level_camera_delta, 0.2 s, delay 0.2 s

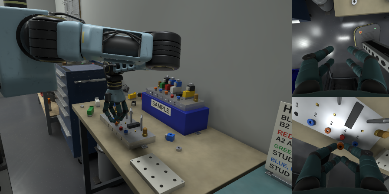R -120 345 781, 1 100 -1, 86 -1 -51, 11, tips 19 -13 131, 19 14 131, -19 8 129, -19 -6 129. L -549 258 1122, 0 100 0, 46 0 -89, 32, tips 19 24 131, 19 -24 131, -19 -24 131, -19 24 131. Base. Camera 1288, 1 30 95, 100 -2 0

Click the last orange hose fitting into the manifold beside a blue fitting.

R444510608502502501489t500505498i500492497m500499499r500501499 L500500500500500500501t500500500i500500500m500500500r500500500 B500500500
